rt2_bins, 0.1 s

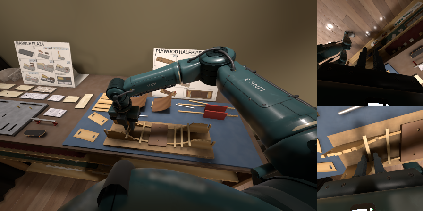R 436 26 939, 1 -1 -100, -38 -92 0, 20. L 303 444 1012, 0 0 -100, 98 19 0, 18. Base. Head -15 45. Camera 108 -21 1378, 68 -19 -71, -26 -96 0

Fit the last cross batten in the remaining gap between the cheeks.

0 128 128 130 128 128 128 209 128 128 128 128 128 128 213 128 128 128 128 128
